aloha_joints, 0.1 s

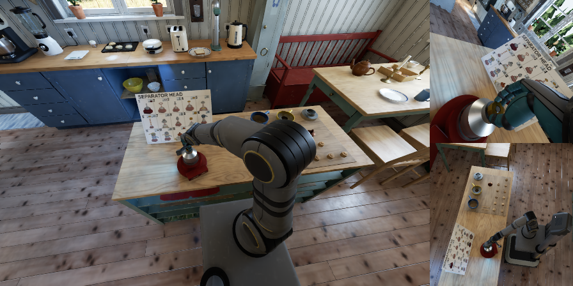R joints -21 9 9 122 -18 12 21, 439 217 165, -1 0 -100, 91 41 -1, 21, tips 12 21 104, 21 54 105, 6 56 105. Torso joints 560. Base. Head -8 52. Camera 14 148 725, 61 -9 -79, -15 -99 0
[-0.358, 0.159, 0.155, 2.136, -0.312, 0.218, 0.367, 0.26, 0.012, 0.021, 0.104, 0.021, 0.054, 0.105, 0.006, 0.056, 0.105, 0.560, 0.000, 0.000, 0.000, -0.148, 0.908]

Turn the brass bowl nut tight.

[-0.741, 0.178, -0.141, 2.111, -0.775, 0.384, 1.161, 0.08, 0.016, 0.047, 0.095, 0.018, 0.042, 0.101, 0.005, 0.041, 0.099, 0.560, 0.000, 0.000, 0.000, -0.148, 0.908]
